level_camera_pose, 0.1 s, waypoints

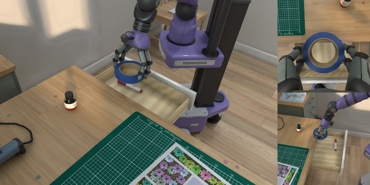R -2 527 722, -20 95 -26, -78 0 62, 98, tips 19 -58 148, 18 56 148, -18 57 148, -18 -58 148. Camera 1373, 4 66 75, 100 -6 0
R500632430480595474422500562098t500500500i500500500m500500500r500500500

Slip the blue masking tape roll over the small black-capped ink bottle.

R479632420481595476421500561083t500513501i500478501m500478501r500523501
